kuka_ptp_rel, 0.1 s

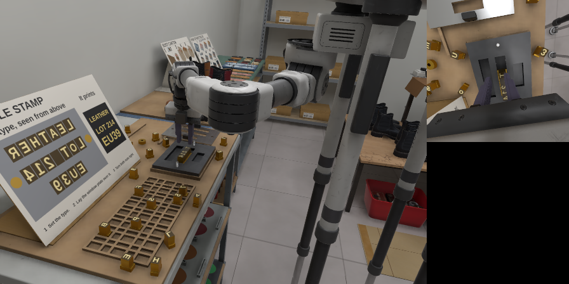R joints -74 91 92 134 88 83 25, 584 20 83, 0 -9 -100, -100 -8 0, 27. Torso joints 683. Base. Camera 268 891 502, 22 -88 -42, -96 -27 6

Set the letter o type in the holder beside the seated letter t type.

PTP_REL {A1 1.71, A2 0.57, A3 0.19, A4 -3.43, A5 -0.16, A6 0.36, A7 -3.71}
GRIP(30.2)
